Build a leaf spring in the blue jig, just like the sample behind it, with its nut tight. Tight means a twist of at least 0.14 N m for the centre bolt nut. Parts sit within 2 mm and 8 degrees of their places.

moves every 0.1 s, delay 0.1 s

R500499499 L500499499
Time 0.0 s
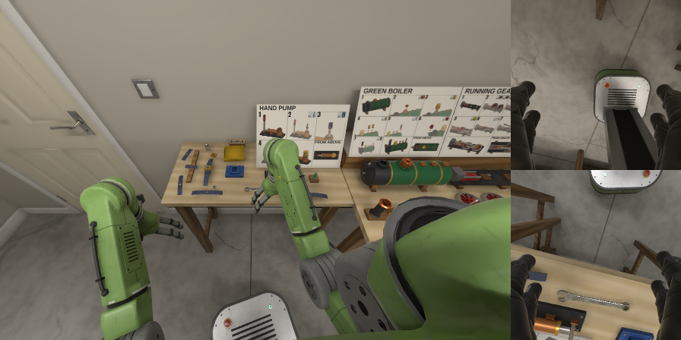C551 R519654341502600498405501468126t518426647i518574647m482574647r482426647e544619269 L424656298499600499594501534126t518574647i518426647m482426647r482574647e451618235

R500497499 L500497499
R501491499e500491500 L501491499e500491500
R501482499e500483500 L501483499e500483500
R500475499e500477501 L500476499e500479501
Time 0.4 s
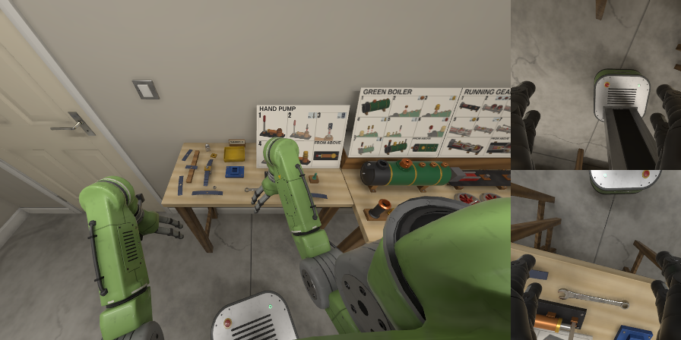C551 R519653341502600498405501468126t518426647i518574647m482574647r482426647e544619269 L424656298499600499594501534126t518574647i518426647m482426647r482574647e451617234

R500474499e500476501 L500474499e499478501
R500476499e500476500 L500475499e500478501
R500478499e500478500 L500477499e500478500
R501481499e500482500 L501481499e500479499
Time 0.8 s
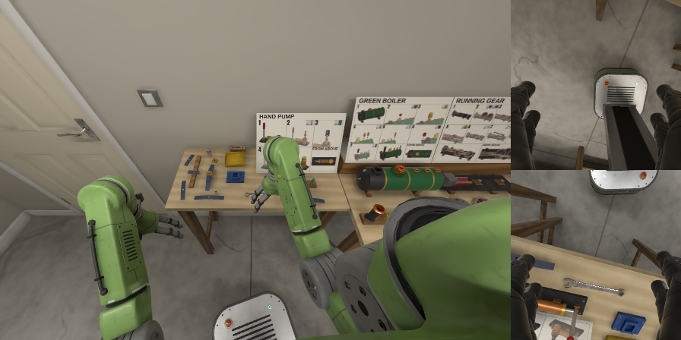C551 R519653341502600498405501468126t518426647i518574647m482574647r482426647e544618269 L424655298499600499594501534126t518574647i518426647m482426647r482574647e450617235

R501488499e500488500 L501488499e500485499
hold
hold
hold
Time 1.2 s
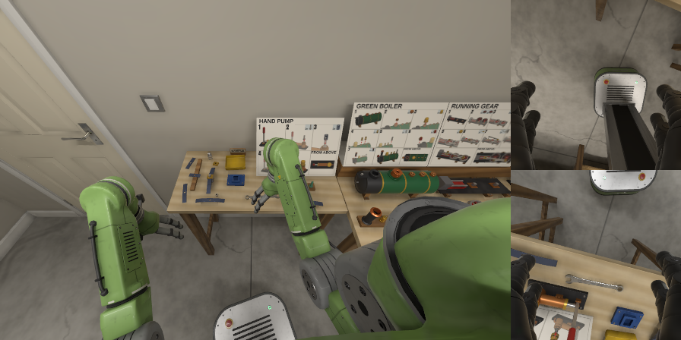C551 R519654341502600498405501468126t518426647i518574647m482574647r482426647e544619269 L424656298499600499594501534126t518574647i518426647m482426647r482574647e451617235

L500499499
hold
B501501499
B504506497
B508514494
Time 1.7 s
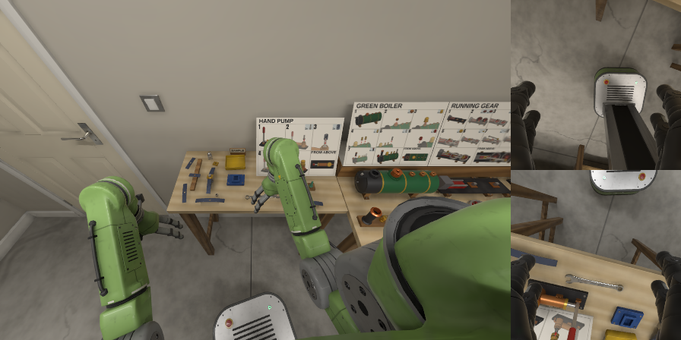C551 R518653341502600498405501468126t518426647i518574647m482574647r482426647e543619270 L423656298499600499594501534126t518574647i518426647m482426647r482574647e449617235

B513522491
B518528488
B523535485
B527541482
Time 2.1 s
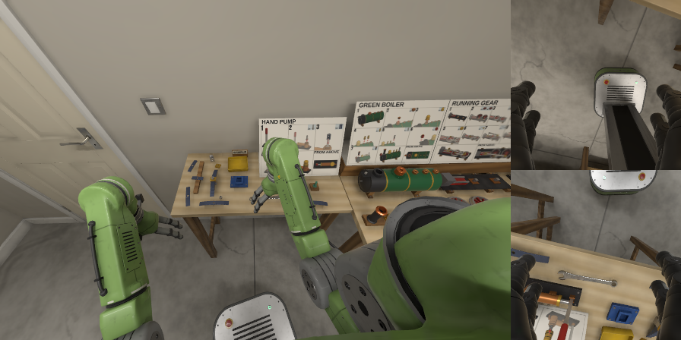C551 R518653341502600498405501468126t518426647i518574647m482574647r482426647e542619270 L423656298499600499594501534126t518574647i518426647m482426647r482574647e449617235

B530546480
B532550479
B534553477
B536556475
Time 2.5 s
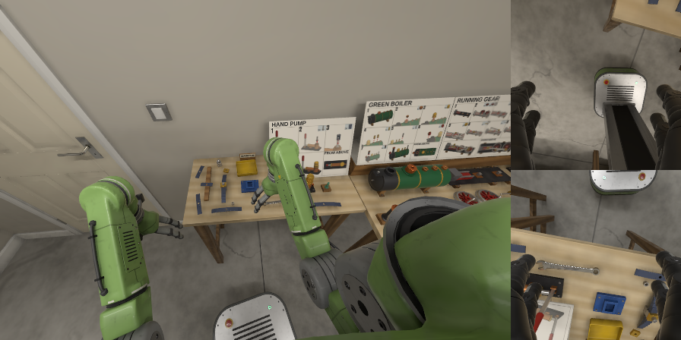C551 R519653341502600498405501468126t518426647i518574647m482574647r482426647e543619269 L424656298499600499594501534126t518574647i518426647m482426647r482574647e450617235

B537557475
B538558475
B537557475
B536555476
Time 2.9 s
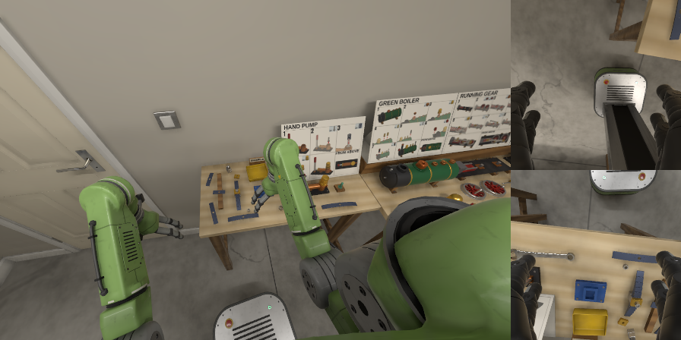C551 R519653341502600498405501468126t518426647i518574647m482574647r482426647e544619269 L424656298499600499594501534126t518574647i518426647m482426647r482574647e451617235

B534553477
B532550478
B529545480
B526540483
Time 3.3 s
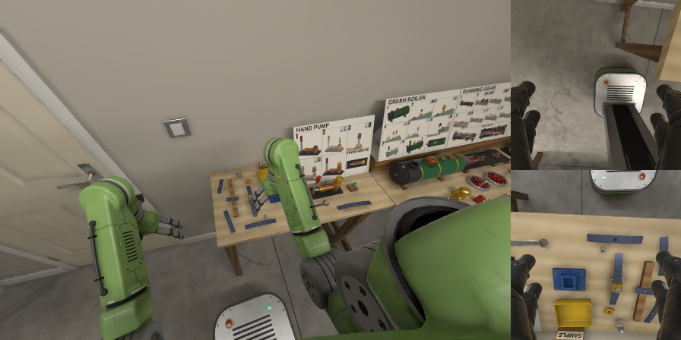C551 R519653341502600498405502468126t518426647i518574647m482574647r482426647e545619269 L424656298500600499594501534126t518574647i518426647m482426647r482574647e452617234

B522534485
B517527488
B513520491
B508513495
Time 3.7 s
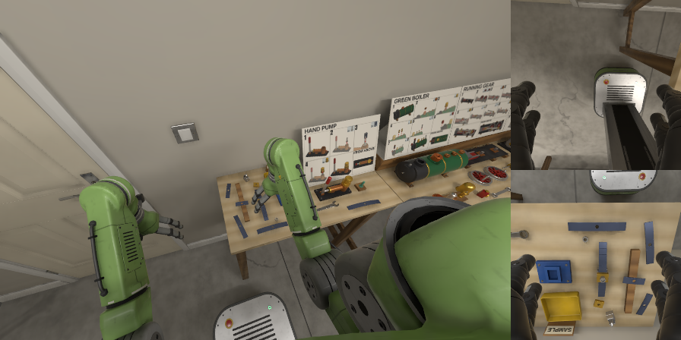C551 R520653341502600498405502468126t518426647i518574647m482574647r482426647e545619268 L425656298500600499594501534126t518574647i518426647m482426647r482574647e452617234

hold
hold
hold
hold
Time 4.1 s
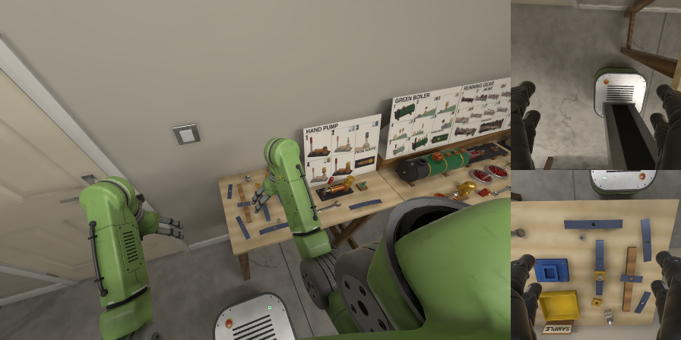C551 R519653341502600498405501468126t518426647i518574647m482574647r482426647e544619269 L424656298499600499594501534126t518574647i518426647m482426647r482574647e451617234

hold
hold
hold
hold
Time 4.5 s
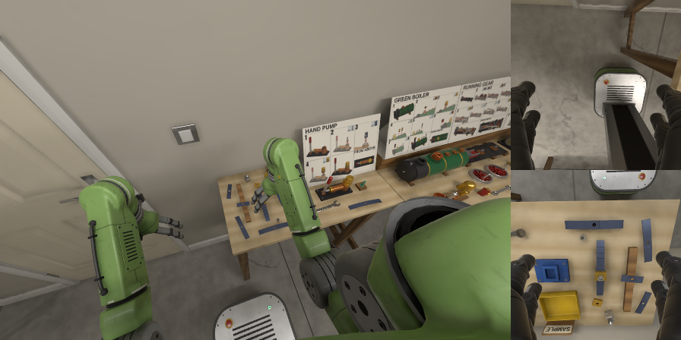C551 R519653341502600498405501468126t518426647i518574647m482574647r482426647e544619269 L424656298499600499594501534126t518574647i518426647m482426647r482574647e451617234

hold
hold
hold
hold
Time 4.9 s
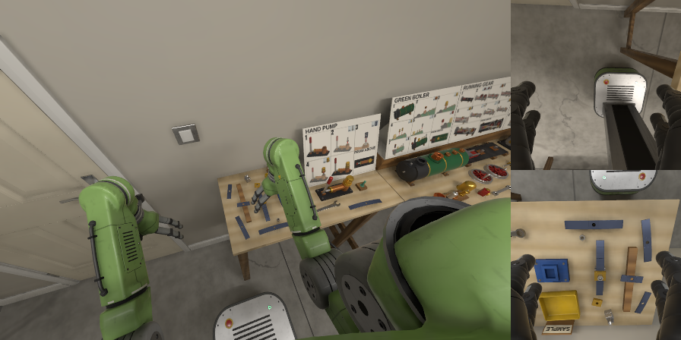C551 R519653341502600498405501468126t518426647i518574647m482574647r482426647e543619269 L424656298499600499594501534126t518574647i518426647m482426647r482574647e450617235

hold
hold
hold
hold
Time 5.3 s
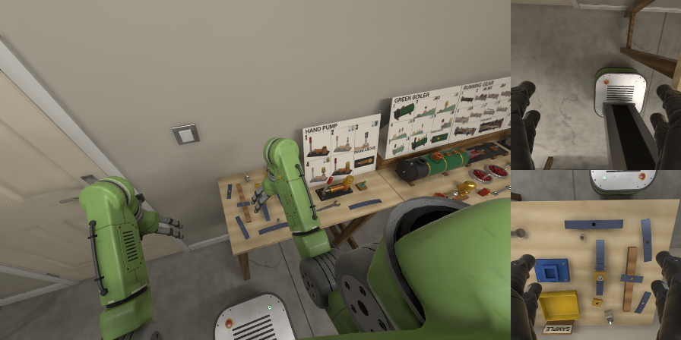C551 R519653341502600498405501468126t518426647i518574647m482574647r482426647e544619269 L424656298499600499594501534126t518574647i518426647m482426647r482574647e451617234

hold
hold
hold
R495505508500489500500t500502500i500498500m500498500r500502500
R489510517501477501500t500508500i500492500m500492500r500508500
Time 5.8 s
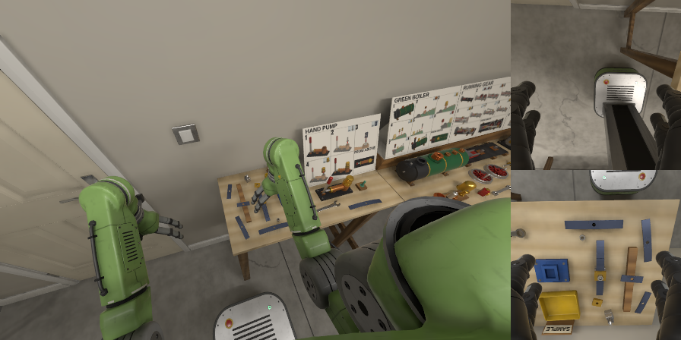C551 R518654343502600498408501462126t518427647i518573647m482573647r482427647e543619271 L424656298499600499594501534126t518574647i518426647m482426647r482574647e450617235

R483515526502465501500t500512500i500488500m500488500r500512500
R479519533503456501500t500511500i500489500m500489500r500511500e489504526
R477521537503451502500t500508500i500489500m500489500r500511500e488500528
R478522538504450502500t500506500i500489500m500489500r500511500e488500529
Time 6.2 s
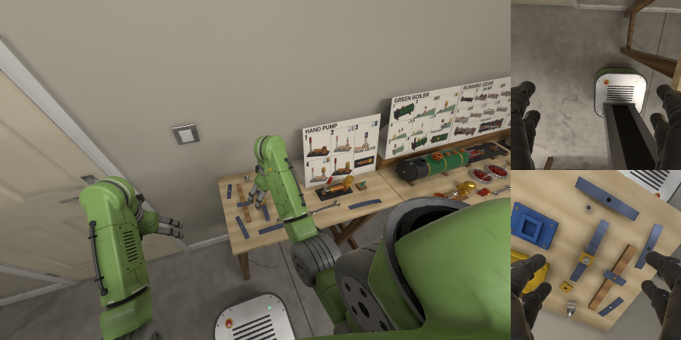C551 R507662355501600501448501415103t518440647i518559647m482559647r482441647e538621282 L424656298499600499594501534126t518574647i518426647m482426647r482574647e451617234

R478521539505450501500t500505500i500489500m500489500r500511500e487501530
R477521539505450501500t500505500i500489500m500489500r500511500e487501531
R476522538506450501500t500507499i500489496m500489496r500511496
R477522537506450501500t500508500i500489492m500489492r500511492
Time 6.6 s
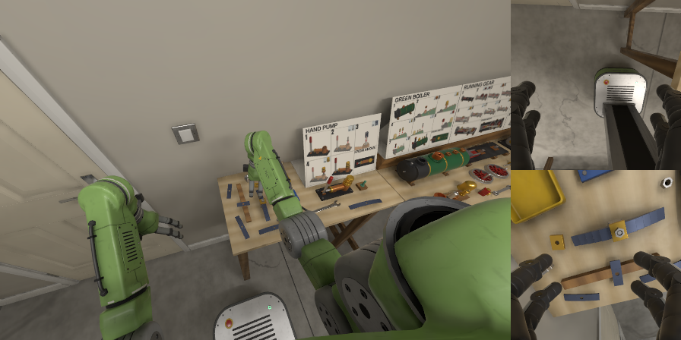C551 R496672369498600505521505402082t518447647i518545646m482545646r482455646e532619296 L424655298499600499594501534126t518574647i518426647m482426647r482574647e451617234

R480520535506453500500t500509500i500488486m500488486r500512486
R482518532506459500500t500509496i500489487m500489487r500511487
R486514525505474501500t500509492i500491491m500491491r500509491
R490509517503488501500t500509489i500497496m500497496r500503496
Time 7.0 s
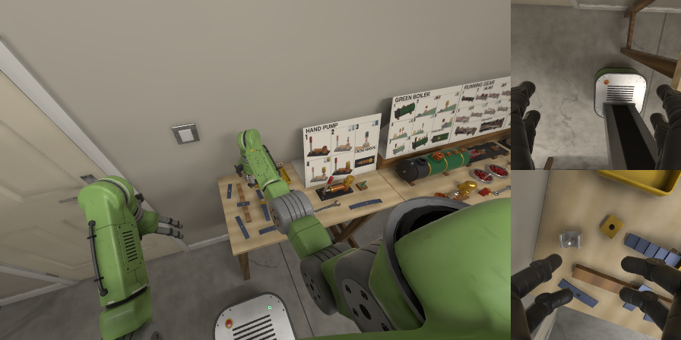C551 R489680380494599508571510430055t518459643i518530631m482530631r482470631e526615308 L424655297499600499594501534126t518574647i518426647m482426647r482574647e451617234

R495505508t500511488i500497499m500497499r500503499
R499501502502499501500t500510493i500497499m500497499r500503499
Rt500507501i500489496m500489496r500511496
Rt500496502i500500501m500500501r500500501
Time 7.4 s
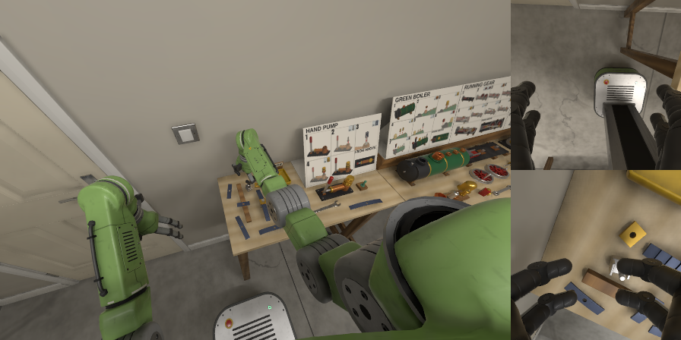C551 R488681383493599510573512433038t518471633i518525629m482526629r482474629e526615310 L424655297499600499594501534126t518574647i518426647m482426647r482574647e451617234

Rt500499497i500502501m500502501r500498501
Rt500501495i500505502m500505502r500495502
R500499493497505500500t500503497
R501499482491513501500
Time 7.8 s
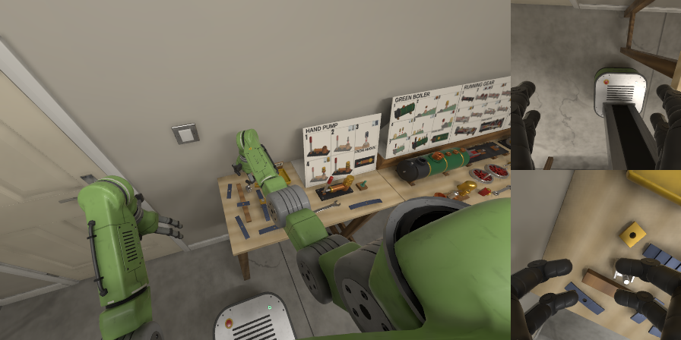C551 R488681382493599508571511430040t518471631i518527630m482527630r482473630e526615310 L424655297499600499594501534126t518574647i518426647m482426647r482574647e451617234

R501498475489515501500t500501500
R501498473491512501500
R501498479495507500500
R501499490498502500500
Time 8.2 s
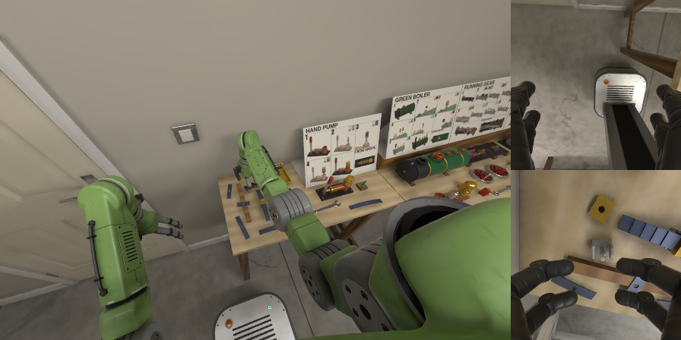C551 R488681372493600498557502418039t518472631i518528630m482528630r482472630e527616307 L424655297499600499594501534126t518574647i518426647m482426647r482574647e451617234

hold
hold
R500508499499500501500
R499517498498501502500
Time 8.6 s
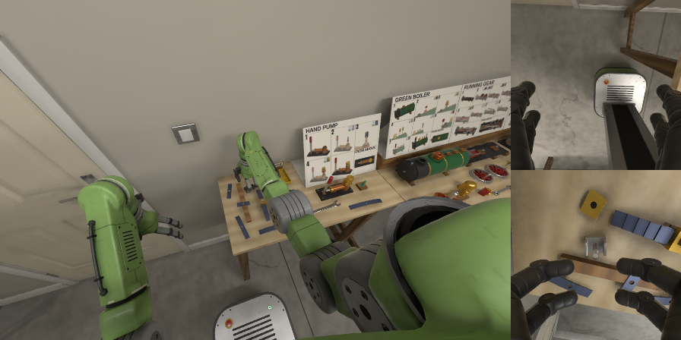C551 R488682372492600496557502418039t518472631i518528630m482528630r482472630e527617307 L424655298499600499594501534126t518574647i518426647m482426647r482574647e451617234

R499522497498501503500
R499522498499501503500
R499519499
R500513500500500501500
